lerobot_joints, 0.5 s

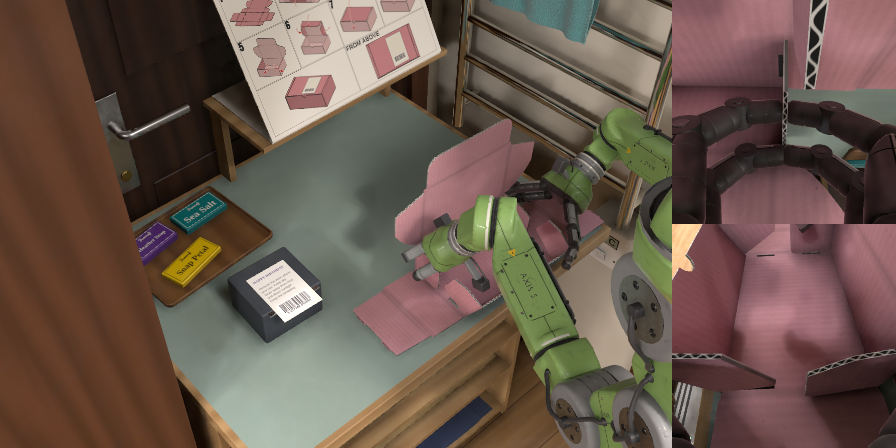R joints 18 -3 56 26 99 -120 24, 509 -115 37, 5 87 -49, 100 -6 -1, 126, tips 18 -102 127, 18 96 132, -18 91 135, -18 -92 135. L joints -19 -16 42 81 16 -86 -49, 571 72 55, 59 -3 -81, 5 100 0, 0, tips 18 7 130, 18 -7 130, -18 -5 129, -18 5 130. Torso joints 711. Base. Camera -138 783 1140, 57 -42 -71, -62 -78 -4
{"right_j1.pos": 18.0, "right_j2.pos": -3.0, "right_j3.pos": 55.9, "right_j4.pos": 25.7, "right_j5.pos": 98.8, "right_j6.pos": -120.0, "right_j7.pos": 24.4, "right_grip.pos": 100, "right_thumb_x.pos": 18.4, "right_thumb_y.pos": -101.6, "right_thumb_z.pos": 127.0, "right_index_x.pos": 18.4, "right_index_y.pos": 96.3, "right_index_z.pos": 132.3, "right_middle_x.pos": -18.4, "right_middle_y.pos": 91.2, "right_middle_z.pos": 135.0, "right_ring_x.pos": -18.4, "right_ring_y.pos": -91.6, "right_ring_z.pos": 134.9, "left_j1.pos": -18.8, "left_j2.pos": -15.8, "left_j3.pos": 42.0, "left_j4.pos": 81.4, "left_j5.pos": 15.5, "left_j6.pos": -86.5, "left_j7.pos": -48.6, "left_grip.pos": 0, "left_thumb_x.pos": 18.2, "left_thumb_y.pos": 6.9, "left_thumb_z.pos": 129.6, "left_index_x.pos": 18.4, "left_index_y.pos": -7.1, "left_index_z.pos": 129.9, "left_middle_x.pos": -18.4, "left_middle_y.pos": -4.9, "left_middle_z.pos": 129.2, "left_ring_x.pos": -18.4, "left_ring_y.pos": 5.2, "left_ring_z.pos": 129.5, "t1.pos": 710.8, "forward.pos": 0.0, "left.pos": 0.0, "turn_left.pos": 0.0}

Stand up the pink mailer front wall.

{"right_j1.pos": 18.3, "right_j2.pos": -1.2, "right_j3.pos": 54.6, "right_j4.pos": 25.1, "right_j5.pos": 98.5, "right_j6.pos": -120.3, "right_j7.pos": 23.5, "right_grip.pos": 100, "right_thumb_x.pos": 18.6, "right_thumb_y.pos": -100.2, "right_thumb_z.pos": 128.0, "right_index_x.pos": 18.4, "right_index_y.pos": 98.0, "right_index_z.pos": 130.7, "right_middle_x.pos": -18.4, "right_middle_y.pos": 90.0, "right_middle_z.pos": 135.7, "right_ring_x.pos": -18.4, "right_ring_y.pos": -82.1, "right_ring_z.pos": 142.4, "left_j1.pos": -18.8, "left_j2.pos": -15.4, "left_j3.pos": 40.9, "left_j4.pos": 80.4, "left_j5.pos": 14.8, "left_j6.pos": -85.1, "left_j7.pos": -49.1, "left_grip.pos": 0, "left_thumb_x.pos": 17.9, "left_thumb_y.pos": -8.6, "left_thumb_z.pos": 119.2, "left_index_x.pos": 18.4, "left_index_y.pos": 16.9, "left_index_z.pos": 111.1, "left_middle_x.pos": -18.4, "left_middle_y.pos": 17.0, "left_middle_z.pos": 111.8, "left_ring_x.pos": -18.4, "left_ring_y.pos": -17.0, "left_ring_z.pos": 111.6, "t1.pos": 710.3, "forward.pos": 0.1, "left.pos": -0.1, "turn_left.pos": 0.0}
